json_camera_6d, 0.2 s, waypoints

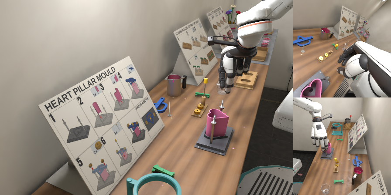R 298 -43 955, 2 88 47, 10 -47 88, 15, tips 21 49 176, 34 84 178, 9 84 178, -14 58 93, -31 56 84. Base. Camera 560, 0 -89 -46
{"arm": {"position": [0.298, -0.043, 0.955], "rotation": [-0.994, -0.030, 0.103, 0.105, -0.472, 0.875], "gripper": 0.015, "thumb": [0.021, 0.049, 0.176], "index": [0.034, 0.084, 0.178], "middle": [0.009, 0.084, 0.178], "ring": [-0.014, 0.058, 0.093], "little": [-0.031, 0.056, 0.084]}, "base": [0.000, 0.000, 0.000]}

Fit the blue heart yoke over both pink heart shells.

{"arm": {"position": [0.268, -0.054, 0.976], "rotation": [-0.931, 0.190, -0.312, -0.365, -0.442, 0.820], "gripper": 0.014, "thumb": [0.021, 0.048, 0.176], "index": [0.034, 0.084, 0.178], "middle": [0.009, 0.084, 0.178], "ring": [-0.014, 0.058, 0.092], "little": [-0.030, 0.056, 0.083]}, "base": [0.000, 0.000, 0.000]}
